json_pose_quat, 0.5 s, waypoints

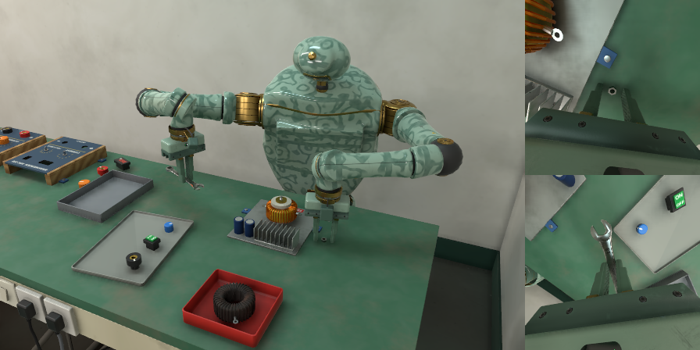R 499 -353 131, 0 0 -100, 77 -63 0, 13. L 555 43 15, 0 -1 -100, -2 100 -1, 34. Base. Camera 1545 43 694, -88 -15 -45, -17 99 0
{"right": {"position": [0.499, -0.353, 0.131], "rotation": [0.001, 0.904, 0.428, 0.000], "gripper": 0.013}, "left": {"position": [0.555, 0.043, 0.015], "rotation": [0.002, -0.008, 1.000, -0.003], "gripper": 0.034}, "base": [0.000, 0.000, 0.000]}

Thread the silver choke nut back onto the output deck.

{"right": {"gripper": 0.000}, "left": {"position": [0.556, 0.043, 0.015], "rotation": [0.002, -0.008, 1.000, -0.004], "gripper": 0.000}}
